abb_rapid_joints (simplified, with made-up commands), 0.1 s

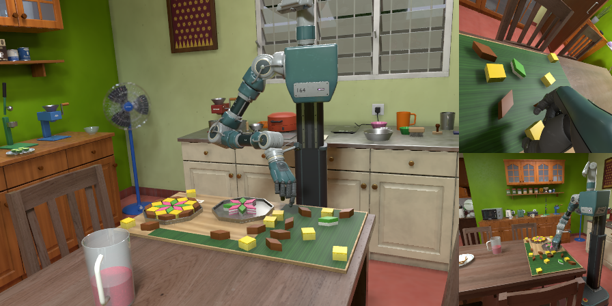R joints 1 38 -42 123 15 -64 20, 364 -59 821, -1 -5 -100, 83 56 -4, 27, tips 15 18 124, 15 76 125, 6 43 74, -10 40 66, -22 39 59. Torso joints 781. Base. Camera 1658 109 1302, -94 -27 -22, -26 96 -6
MoveAbsJ [1.3,37.7,-42.2,123.4,15.0,-63.7,19.5], v10, fine, tool0;
g_MoveTo 27.1;
Set_thumb [14.8,17.7,124.1];
Set_index [15.2,76.3,125.3];
Set_middle [6.2,43.1,73.8];
Set_ring [-9.7,40.1,65.8];
Set_little [-21.6,39.4,59.2];
Set_torso [780.7];
Set_base [0.0,0.0,0.0];

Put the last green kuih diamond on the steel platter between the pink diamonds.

MoveAbsJ [5.9,28.8,-45.4,118.7,11.4,-67.1,19.4], v400, fine, tool0;
g_MoveTo 26.9;
Set_thumb [15.0,18.2,124.1];
Set_index [15.2,75.6,125.3];
Set_middle [6.2,43.2,74.0];
Set_ring [-9.7,40.1,66.0];
Set_little [-21.3,39.5,58.5];
Set_base [0.0,0.1,0.0];
